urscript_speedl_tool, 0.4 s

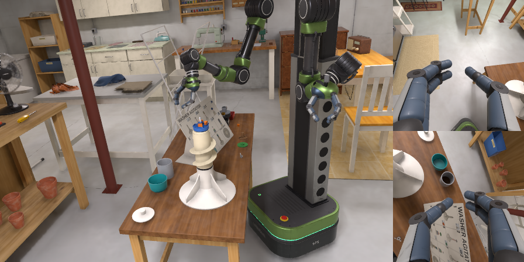R -127 486 1444, -55 82 -16, -78 -42 47, 21, tips 0 -19 145, 12 19 147, -12 20 146. L 403 430 984, -27 64 -72, -92 4 39, 24, tips 0 21 146, 12 -20 146, -12 -19 146. Base. Camera 852, -4 41 91, 100 10 0

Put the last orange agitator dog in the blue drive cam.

speedl(in_tool([-0.112, 0.085, 0.018, -0.18, 0.11, -0.21]), a=5) # right
rq_move(212) # right
set_thumb([0.000, 0.000, 0.000]) # right
set_index([0.000, 0.000, 0.000]) # right
set_middle([0.000, 0.000, 0.000]) # right
speedl(in_tool([0.000, 0.001, -0.001, 0.00, 0.00, 0.00]), a=5) # left
rq_move(207) # left
set_thumb([0.000, 0.000, 0.000]) # left
set_index([0.000, 0.000, 0.000]) # left
set_middle([0.000, 0.000, 0.000]) # left
set_base([0.000, 0.000, 0.000])
